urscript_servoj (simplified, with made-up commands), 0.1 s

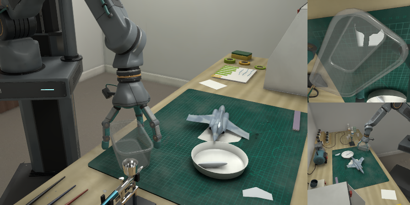R joints -46 50 89 -21 36 -61, 504 417 45, 21 6 -97, -30 95 0, 126, tips 0 -78 145, 57 36 148, -57 36 147. Torso joints 489. Camera 1150 417 438, -91 7 -41, 7 100 0
servoj([-0.7978, 0.8642, 1.5493, -0.3702, 0.6255, -1.0668])
rq_move(30)
set_thumb([0.000, -0.078, 0.145])
set_index([0.057, 0.036, 0.148])
set_middle([-0.057, 0.036, 0.147])
set_torso([0.489])

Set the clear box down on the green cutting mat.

rq_move(20)
set_thumb([0.000, -0.074, 0.147])
set_index([0.063, 0.037, 0.146])
set_middle([-0.063, 0.037, 0.147])
